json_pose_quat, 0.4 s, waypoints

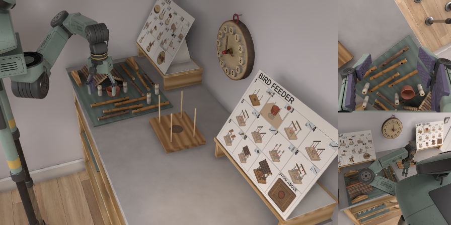R 489 -60 186, -1 0 -100, -81 59 0, 82. Base. Camera 233 -1357 982, 32 76 -57, 92 -38 1
{"arm": {"position": [0.489, -0.060, 0.186], "rotation": [0.003, 0.453, -0.891, 0.001], "gripper": 0.082}, "base": [0.000, 0.000, 0.000]}

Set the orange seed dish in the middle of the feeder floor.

{"arm": {"position": [0.526, 0.032, 0.147], "rotation": [0.001, 0.640, -0.769, -0.002]}}
